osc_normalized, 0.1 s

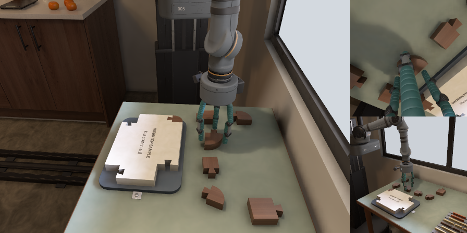R 504 47 34, 0 0 -100, 96 -28 0, 69. Base. Camera 1110 -109 567, -80 5 -60, 7 100 -1

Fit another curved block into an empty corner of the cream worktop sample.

[-0.003, 0.001, 0.000, 0.000, 0.000, -0.007, -0.08, 0.000, 0.000, 0.000]
